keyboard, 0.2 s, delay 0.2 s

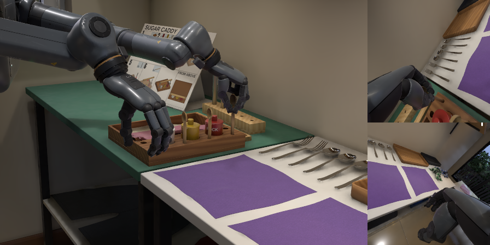R -69 308 894, 0 100 0, 88 0 -48, 55, tips 16 11 124, 27 82 125, 6 83 125, -16 83 121. L 139 347 1304, 5 99 11, -99 6 -10, 0, tips 17 -40 123, 24 -53 124, 6 -57 124, -14 -43 56. Base. Camera 1264, 0 29 96, 100 -2 0

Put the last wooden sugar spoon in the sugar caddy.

L> f4
